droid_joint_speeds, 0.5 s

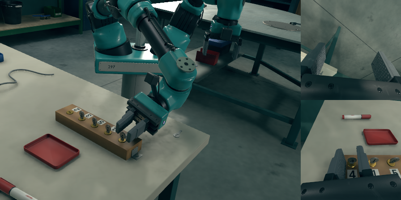R joints -11 71 50 75 -68 96, 881 -194 909, 61 -75 -27, -70 -66 27, 25. L joints -18 26 114 -26 49 21, 551 169 1007, 0 0 -100, 27 96 0, 94. Camera 1447 -294 1289, -86 23 -45, 20 97 12

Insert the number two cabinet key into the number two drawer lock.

[0.00, -0.08, 0.01, 0.24, 0.11, -0.17, 0.64, 0.00, 0.00, 0.00, 0.00, 0.00, 0.00, 0.00]
